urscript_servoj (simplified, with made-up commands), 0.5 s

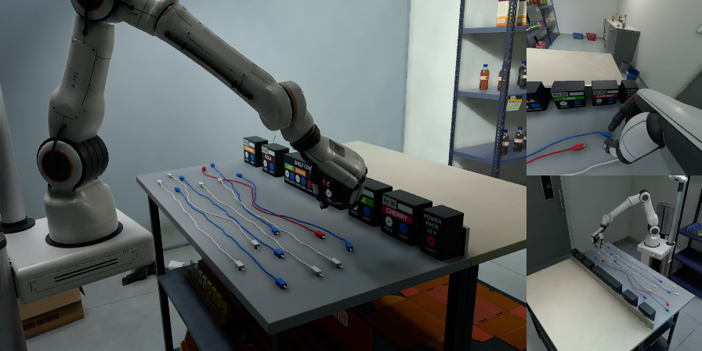R joints 50 14 114 39 35 -46, 526 -346 127, 19 35 -92, 74 -66 -10, 6, tips 21 46 177, 26 86 178, 5 62 106, -14 57 94, -30 55 85. Torso joints 528. Base. Camera -206 -1062 492, 57 77 -28, 80 -61 -4
servoj([0.8691, 0.2423, 1.9840, 0.6814, 0.6163, -0.8038])
rq_move(243)
set_thumb([0.021, 0.046, 0.177])
set_index([0.026, 0.086, 0.178])
set_middle([0.005, 0.062, 0.106])
set_ring([-0.014, 0.057, 0.094])
set_little([-0.030, 0.055, 0.085])
set_torso([0.528])
set_base([0.000, 0.000, 0.0000])

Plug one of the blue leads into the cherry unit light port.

servoj([0.7669, 0.1822, 2.0657, 0.3797, 0.3724, -0.0512])
set_thumb([0.021, 0.047, 0.177])
set_index([0.026, 0.087, 0.178])
set_middle([0.003, 0.062, 0.105])
set_ring([-0.014, 0.057, 0.093])
set_little([-0.030, 0.056, 0.084])
set_base([0.000, 0.000, -0.0001])
